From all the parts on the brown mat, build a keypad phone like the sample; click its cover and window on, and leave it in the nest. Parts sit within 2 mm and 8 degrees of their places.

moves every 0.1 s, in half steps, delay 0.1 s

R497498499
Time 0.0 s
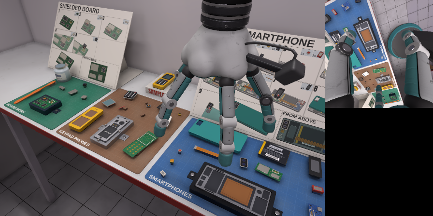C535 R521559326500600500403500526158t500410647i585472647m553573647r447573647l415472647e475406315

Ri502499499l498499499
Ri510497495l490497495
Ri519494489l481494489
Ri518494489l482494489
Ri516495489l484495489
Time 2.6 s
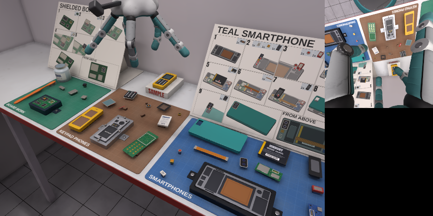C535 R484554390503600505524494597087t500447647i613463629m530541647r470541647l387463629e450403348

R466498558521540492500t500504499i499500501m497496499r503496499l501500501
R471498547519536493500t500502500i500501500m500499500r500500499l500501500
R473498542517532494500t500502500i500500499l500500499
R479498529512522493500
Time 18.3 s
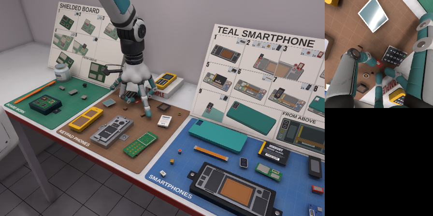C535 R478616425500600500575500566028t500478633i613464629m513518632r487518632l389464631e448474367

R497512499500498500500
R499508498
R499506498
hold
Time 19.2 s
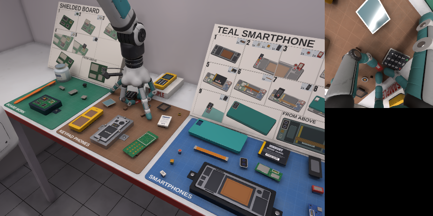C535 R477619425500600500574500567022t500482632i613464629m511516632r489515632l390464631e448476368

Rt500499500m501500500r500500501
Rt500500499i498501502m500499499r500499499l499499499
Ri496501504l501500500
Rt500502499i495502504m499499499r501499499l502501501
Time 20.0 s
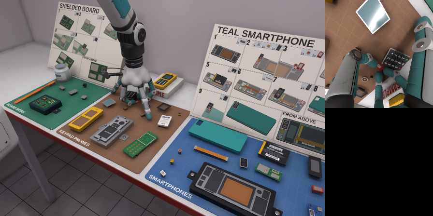C535 R477619425500600500574500567021t500482632i608465633m511515633r489515632l391465633e448476368

R500492496
R496478491500506500500m499498499l501500500
R493460481500518500500i499500501
R489450466500532500500l501500500
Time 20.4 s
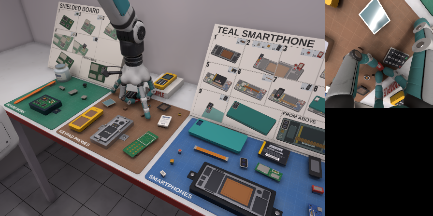C535 R477616424500600500576500565021t500482633i606466635m511515633r489515633l393465635e448475367

R485452448500548500500l501500501
R477462434500562500500
R473476423500570500500
R473492418500572500500
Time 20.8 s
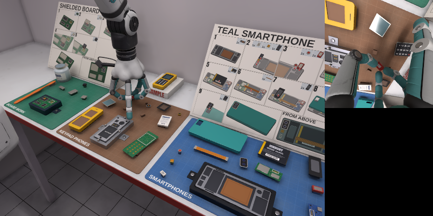C535 R473607413500600501595499532021t500482633i606466635m511515633r489515633l394465635e445463360

R472502416500574500500
R473510418498572501500
R475516422498570501500
R478520436499562498500
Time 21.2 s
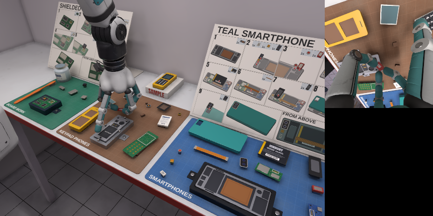C535 R467609393500600500596500472021t500482633i606466635m511515633r489515633l394465635e443455353

R483520451499550496500
R488514468497532497500
R494510483497516497500
R496504491497506499500
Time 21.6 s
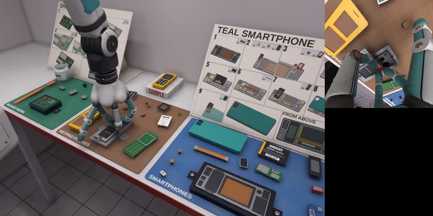C535 R464612386502600498586497449021t500482633i606466635m511515633r489515633l394465635e443455353

hold
R501500497
hold
hold
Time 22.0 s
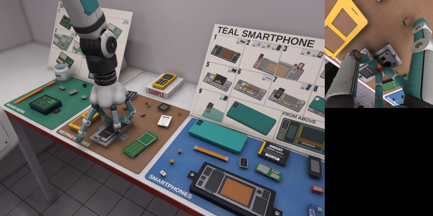C535 R464613386503600497585496448021t500482633i606466635m511515633r489515633l394465635e443456353

hold
R499500498
R501502497
hold
R502502499
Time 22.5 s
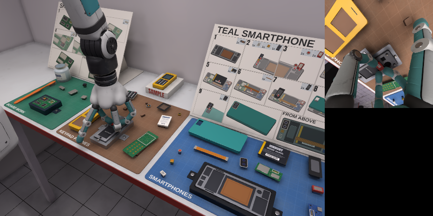C535 R464613385503600497585496448021t500482633i606466635m511515633r489515633l394465635e443456353

hold
R499500498
hold
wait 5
Rm499499500
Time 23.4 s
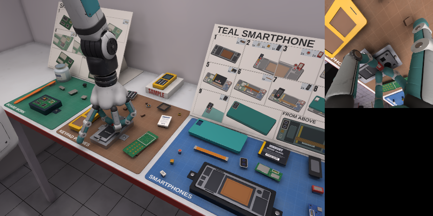C535 R464613386503600497585496448021t500482633i606466635m511515633r489515633l394465635e444456354

Rt500501500r500499500
Rt500499500m500501500r500501500
Rm501501500
Rr499501500
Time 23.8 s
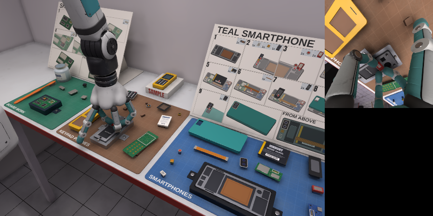C535 R464613386503600497585496448021t500482633i606466635m511515633r489515633l394465635e444456354

Rt500499500i503499498l497499498
Ri505498496l495499496
R499498498i505498496l495499495
R501494497500498500500i504499497l496499496
R504488499
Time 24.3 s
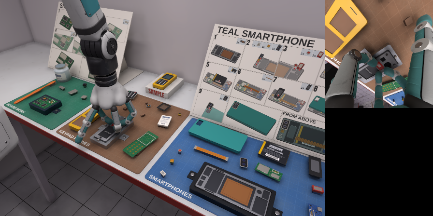C535 R464613386503600497585496448023t500481633i611464631m512516633r488516633l390464632e444456354

R514482503503492501500i501500499
R531478509503484503500t500502500m499498500r502498500
R556480517503474503500t500502499m499498499r501499499
R575488527503464503500i500500499r501499499l503501503
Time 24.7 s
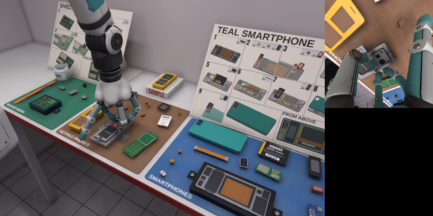C535 R469610387502600499590498455022t500482633i611464631m511515633r489515633l388464630e444455351

R589496532501456502500i502499498m499499499r501499499l499500500
R602502536501454502500t500501499i501500499m499499499l502500502
R604506537500454500500i501500499l503501502
R604510537502452499500t500501500l504501503
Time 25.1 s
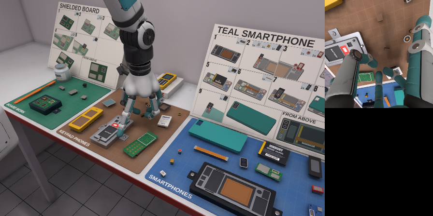C535 R488609395500600500599501486019t500483632i609464632m510514632r490514632l389464631e453460351

R600512537500452500500i500500499l504501503
R592514533501456502500l502501502
R572512526500464504500i506498495l495499496
R552510519500474506500t500500501i506498494m500500501r500500501
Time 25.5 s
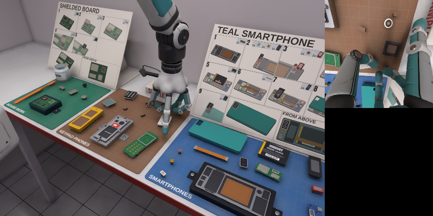C535 R509612403498600500598502519018t500484632i606466636m510514632r490514632l393465634e463471354

R530506510500486504500
R512504504501494502500l498499498
Ri502499498
R499498498i505498496
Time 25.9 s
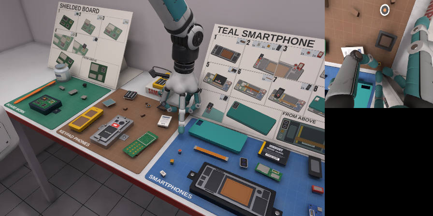C535 R514614405495600499596505529018t500484633i608465634m510514633r490514633l388464629e468478355

R499498498499500498500
R499498498i504499496
hold
hold
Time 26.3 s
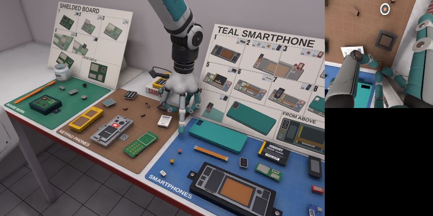C535 R514614405495600499596505529018t500484633i612464630m510514633r490514633l387463629e468478355

hold
R499506498
R497512499
R497514499
R497512499
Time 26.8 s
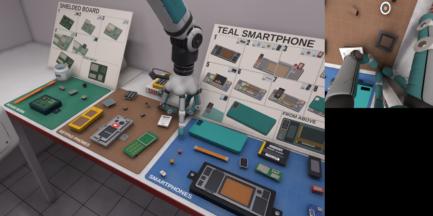C535 R514616405495600499596505529018t500484633i612464629m510514633r490514633l387463629e468479355

R499508498
R499504498
hold
hold
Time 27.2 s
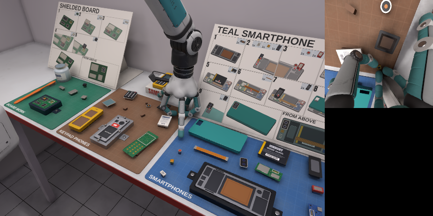C535 R514618405495600499596505529018t500484633i612464629m510514633r490514633l387463629e468480356

Rt500502500m499498500r501498500
Rt500505500m497496500r503496500
Rt500505500m497496500r503496500
Rt500505500m497496500r503496500
Rt500505500m497496500r503495500
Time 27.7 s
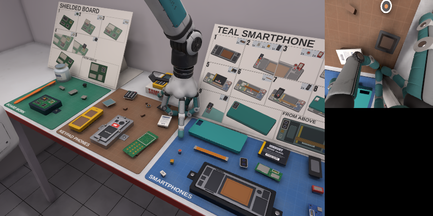C535 R514618405495600499596505529009t500488633i612464629m508510633r492511633l387463629e468480356

Rt500505500m497495500r503495500
Rt500502498m499498498r501499498
Ri497501503m498498497r502498497l504501503
Ri496501504m498498496l505502505
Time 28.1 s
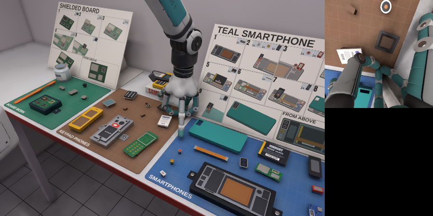C535 R514617405495600499596505529007t500489634i612464629m507509635r493509634l388463629e468480356

Ri495501505r502499498l505502504
Ri495501504l505502504
Ri498500501
Rl503501502
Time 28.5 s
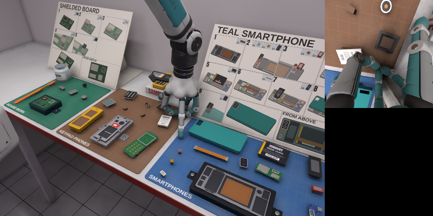C535 R514618405495600499596505529007t500489633i605466636m507510633r493509633l394466635e468480356

hold
R499492498
R497482499500496500500
R493468498502486499500
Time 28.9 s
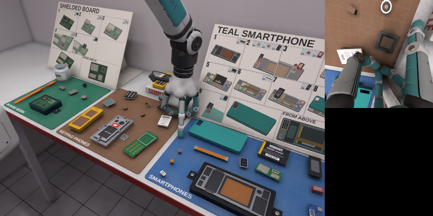C535 R514617405495600499596505529007t500489633i603466637m507510633r493509633l396466636e468480356

R483456496503474497500
R474454493502456495500
R464460490502442495500
R457474489502430495500
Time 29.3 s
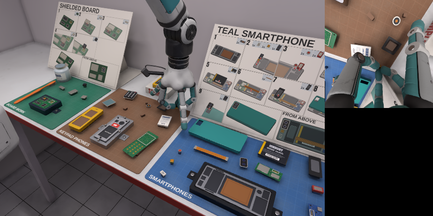C535 R510609404498600500586502552007t500489633i603466637m507509633r493509633l396466636e465472354

R454486485501424497500
R452494486500424500500
R452498486500424500500
R452498486500424500500
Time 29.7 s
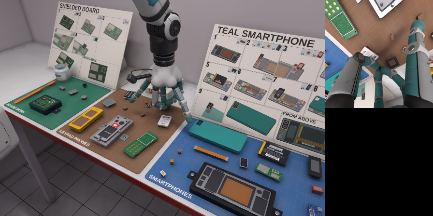C535 R499606401500600500540500592007t500489633i603466637m507509633r493509633l396466636e458464352

R451498484498422501500
R452498486498422501500
R452498486501424502500
R452498486501424502500
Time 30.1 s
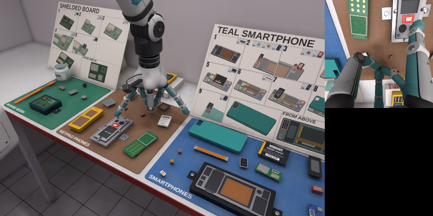C535 R490606398500600500490500600007t500489633i603466637m507509633r493509633l396466636e454461352

R451498484500422500500
R452498486500422500500
R452498486500422500500
R452502486501424502500
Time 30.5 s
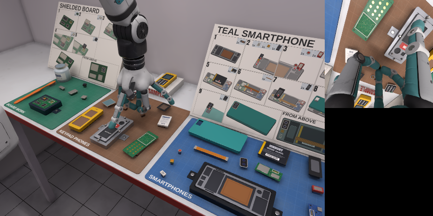C535 R480606395500600500438500578007t500489633i603466637m507509633r493509633l396466636e450458351

R452504486501424502500
R454506485500424500500
R456510485500424500500
R462514489499434498500
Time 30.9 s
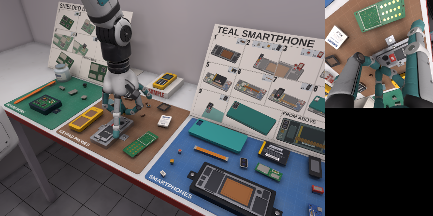C535 R469608392500600500403500526007t500489633i603466637m507509633r493509633l396466636e444455352

R471516492500448496500
R481514494500468496500i504499497m498499499r501498498
R490512495500482496500
R497508497
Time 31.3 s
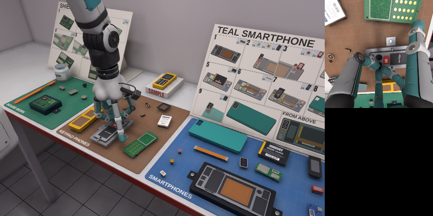C535 R465611391503600500400503500007t500489633i604466637m507509633r493509633l396466636e442456353

R499506498499498498500
hold
hold
hold
